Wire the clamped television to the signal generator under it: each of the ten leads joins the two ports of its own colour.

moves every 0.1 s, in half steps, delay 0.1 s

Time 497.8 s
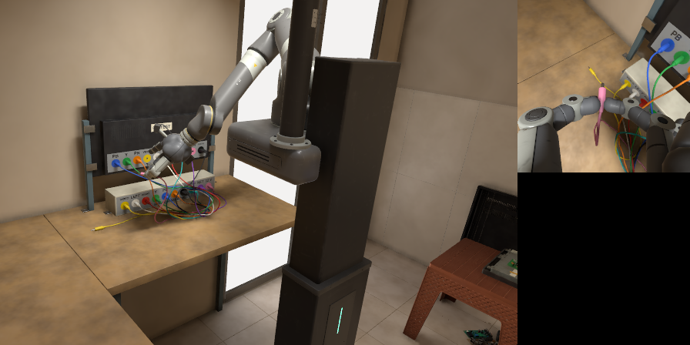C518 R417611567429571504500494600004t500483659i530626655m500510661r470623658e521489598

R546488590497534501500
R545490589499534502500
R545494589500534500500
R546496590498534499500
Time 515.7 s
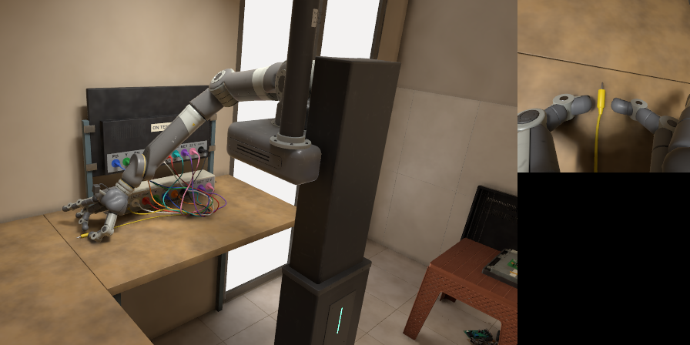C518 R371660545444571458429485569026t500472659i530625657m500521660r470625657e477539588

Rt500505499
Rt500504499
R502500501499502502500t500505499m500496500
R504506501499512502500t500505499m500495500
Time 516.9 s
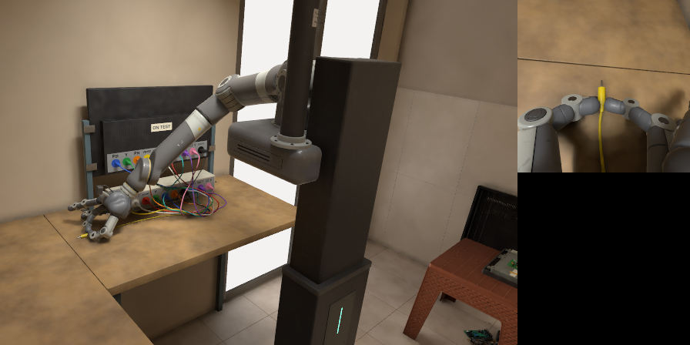C518 R372661544439570462437486576005t500483658i530625657m500510661r470625657e482544590

Rt500511493i500493506m500481487r500494505
Rt500518487m500471476r500493506
Rt500521486i500493506m500468473r500492506
Rt500522486i500492506m500466473r500492506
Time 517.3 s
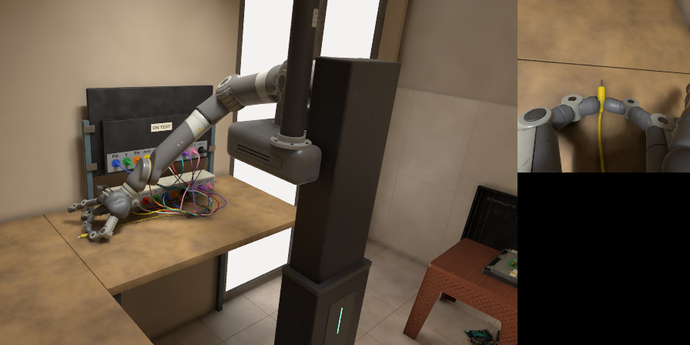C518 R372661544439569462437486576004t500483658i530619661m500510661r470620661e482544590

Ri500492506r500492506
Ri500508493r500507494
Ri500512490r500514487
Ri500512490r500515487
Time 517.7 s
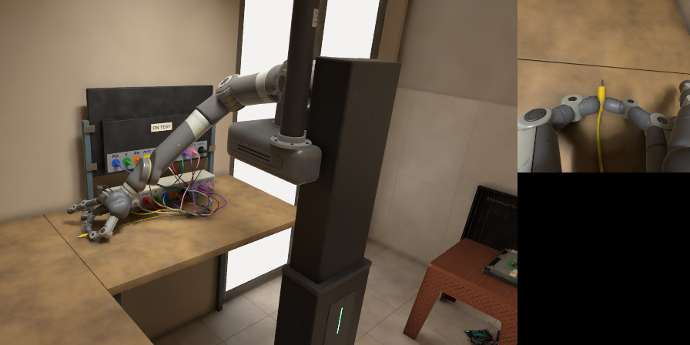C518 R372661545438569463437485576004t500483658i530617663m500510661r470620661e482544590

Rr500509492
Rr500499501
Rr500496504
hold
hold
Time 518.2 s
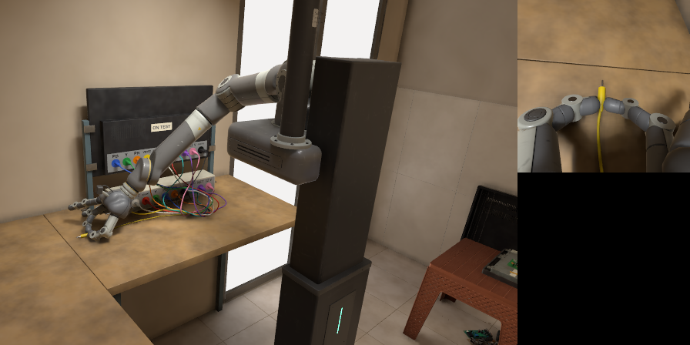C518 R371661545439569462437486577004t500483658i530626656m500510661r470628654e482544590

hold
hold
R507490500500502500500
R515468495500504500500
R522446493500508500500
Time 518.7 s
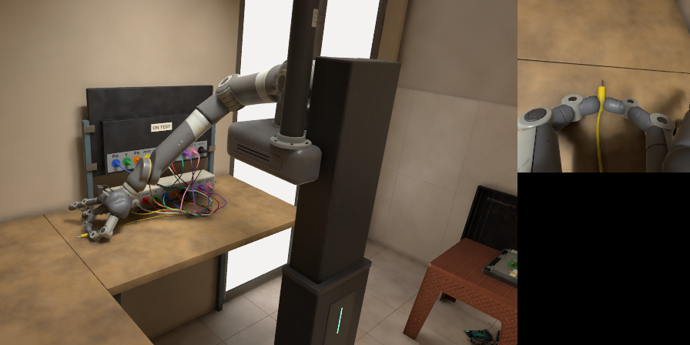C518 R372660545439570463438486577004t500483659i530626656m500510661r470626655e482543591

R532434492500512500500
R540424493498516499500
R547416495497520498500
R553414503497526498500
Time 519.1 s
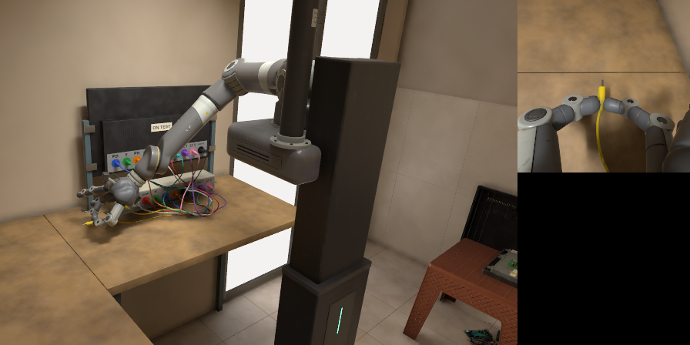C518 R379646543435570469445486583004t500483659i530626656m500509661r470626655e487528595

R556418510497530498500
R555426519497532498500
R554436528496532499500
R551444536496534499500
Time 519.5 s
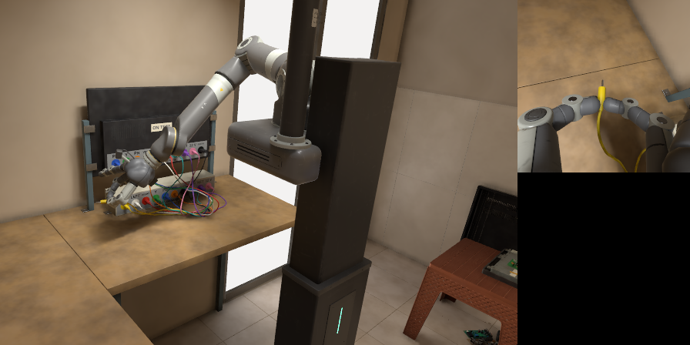C518 R391627546431570482465489593004t500483659i530626656m500509661r470626655e497510599

R548450541496536499500
R541462546496534499500
R535470552496534499500
R533476560498536499500
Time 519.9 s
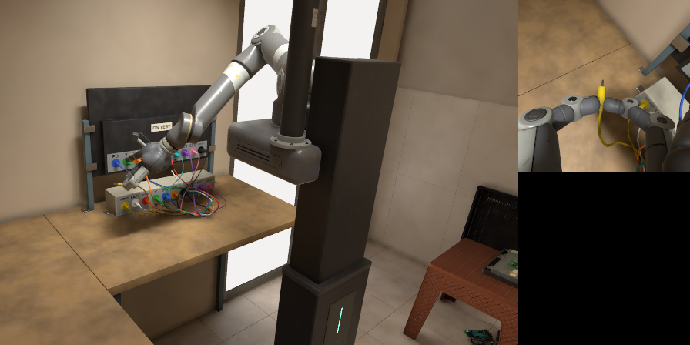C518 R402616555429570499491492599004t500483659i530626656m500509661r470626655e510502601

R530478560498536499500
R528482559497536501500e534496503
R526486562497536501500e537502505
R523490567497536501500e527502503
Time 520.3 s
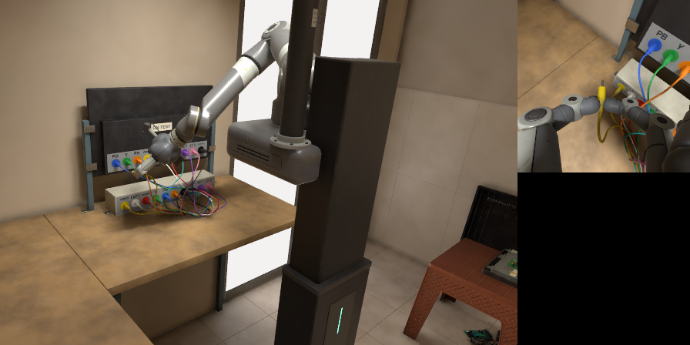C518 R409611568431571517519495598004t500483659i530626656m500509661r470626655e518499601

R518494567497534501500
R516500568497534501500
R513502571499536502500
R510506576499536502500
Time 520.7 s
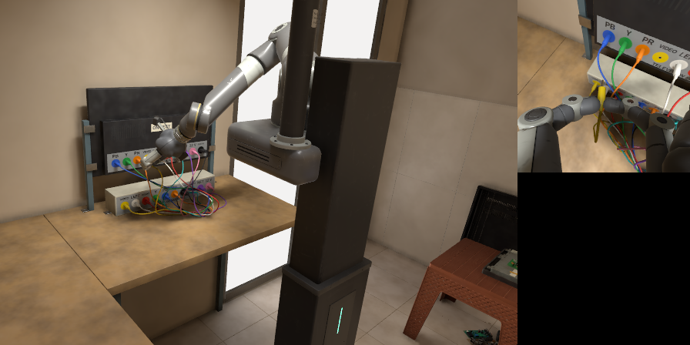C518 R414610584438571533544498590004t500483659i530626656m500509661r470626655e523499602

R505512580499536502500
R498518580499534502500e490526505
R491522576499528502500e485530505
R482524560499518502500e479526503
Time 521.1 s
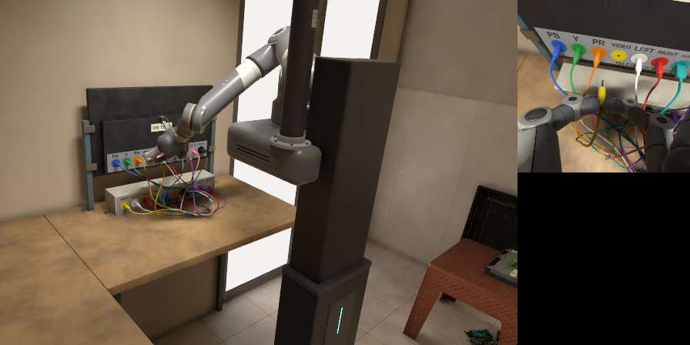C518 R416613602448571547567500574004t500483659i530626656m500509661r470626655e522503603

R477522542e480522501
R484514521e486514500
Re497506501
hold
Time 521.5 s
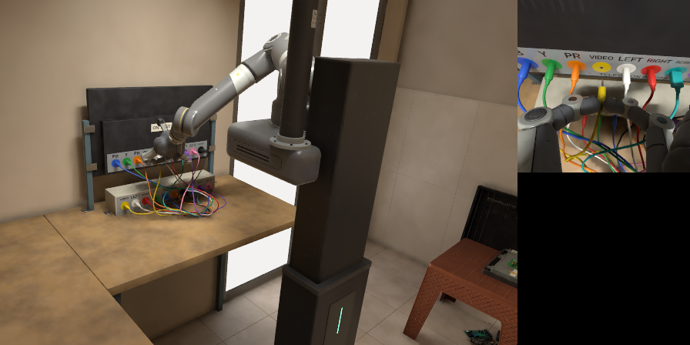C518 R412617612451571551573501569004t500483659i530626656m500509661r470626655e519507603

hold
hold
R488498507501500498500
R479498515
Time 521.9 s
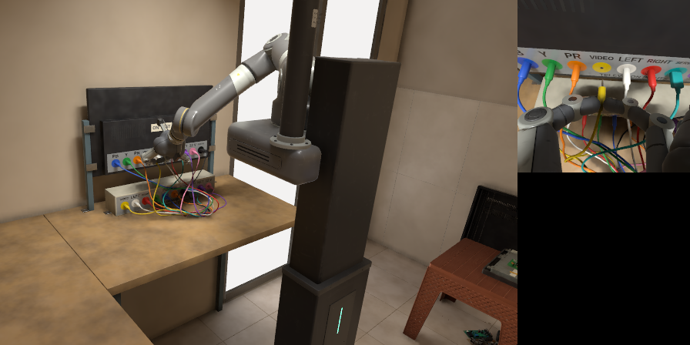C518 R412617612451571551573501569004t500483659i530626656m500509661r470626655e519508603

R481498514
R488500511
R492498509
R493498507
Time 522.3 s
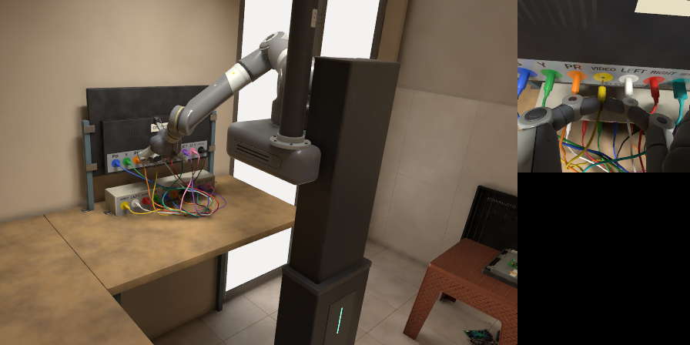C518 R408617615452571551573500569004t500483659i530626656m500509661r470626655e516507603

R494500506
R497500505
R497500505
hold
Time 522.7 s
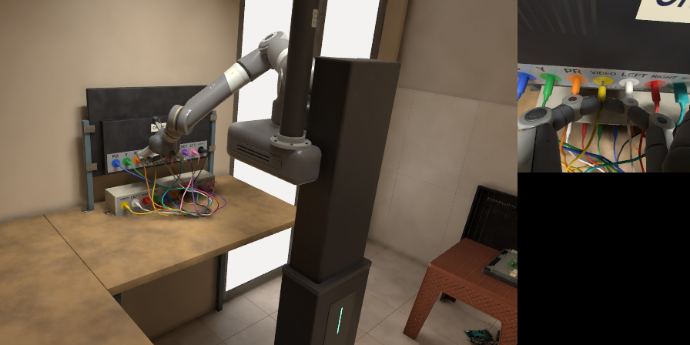C518 R407617616452571551573500568004t500483659i530626656m500509661r470626655e515507603

R498500503
hold
hold
R496500507
R491500511
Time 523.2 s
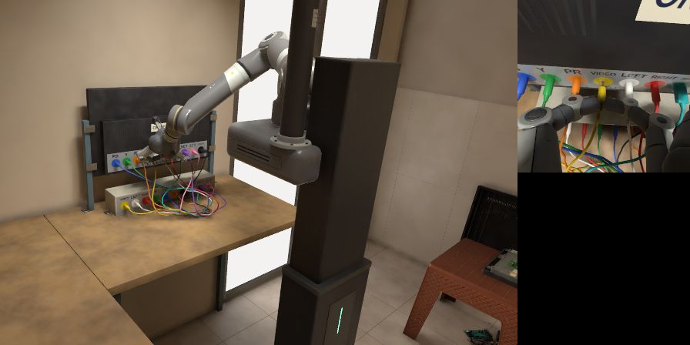C518 R407617616452571551573500568004t500483659i530626656m500509661r470626655e515507603

R490500512
R491500511
R492498512
hold
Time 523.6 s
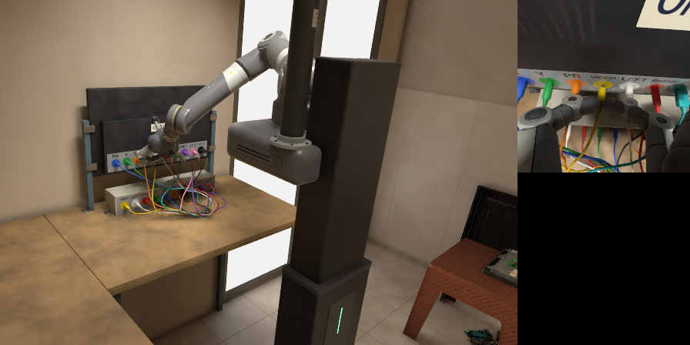C518 R406617617452571551573500568003t500482659i530626656m500509660r470626655e514507602

R495500508
hold
Rt500503498i500499501m500485489r500498502
R497500505t500499498m500510499e502508501
R498500503t500499498m500512499r500497503e506504502
R499500502t500499498m500514500e500504500
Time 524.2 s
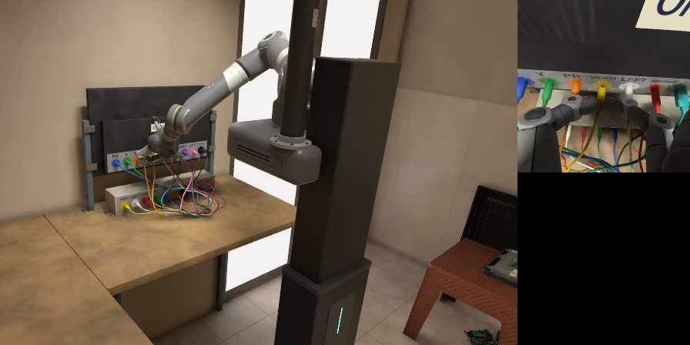C518 R406617617452571552573500568004t500481659i530625656m500509659r470626655e514507603

R503500499502500501500m500506501e500502500
R506502494505502503500t500499500m500499501e505520503
R510506488509504508500r500498502e508534505
R510508485512506510500t500500501e510544507
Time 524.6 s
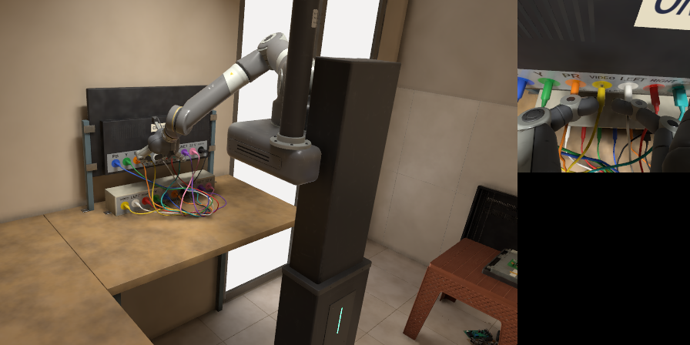C518 R406617617452569553574499567016t500481657i530625657m500520660r470625656e515509603

R507510486512506510500m500498500e504544505
Re499530502
Rt500500501r500500499
R501504496m500499500r500501499
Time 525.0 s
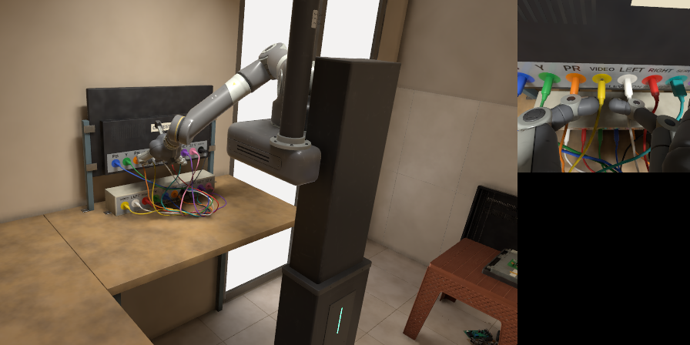C518 R408618615450562560576499564013t500481657i530625657m500517660r470624658e516516604

hold
hold
Rt500504500m500495500
Rt500505500
Rm500495500
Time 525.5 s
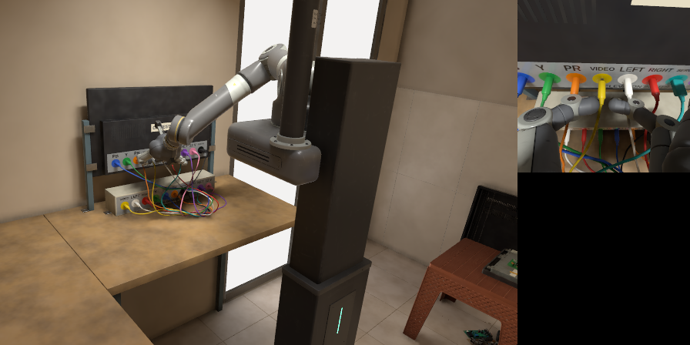C518 R408618615450562560577500564011t500482658i530625657m500516660r470625657e516516604

Rt500504500m500494500
Rt500504499m500494499
Rt500504499m500494499
Rt500505499m500494499
